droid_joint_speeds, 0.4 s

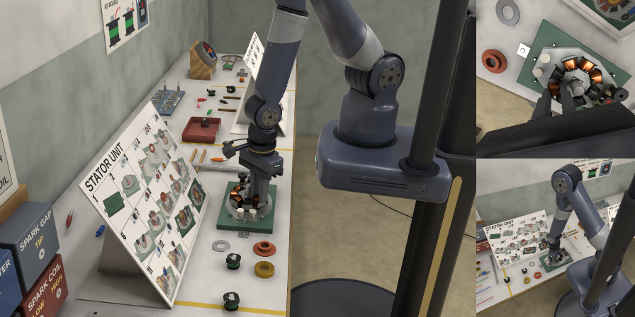R joints -37 46 118 1 15 164, 303 186 859, 0 1 -100, 79 -61 0, 19. Torso joints 587. Base. Camera 136 1190 1483, 19 -87 -46, -97 -22 2

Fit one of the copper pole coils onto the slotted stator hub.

[0.00, 0.06, -0.01, 0.00, -0.04, -0.01, 0.84, 0.000, 0.000, 0.000, 0.000]
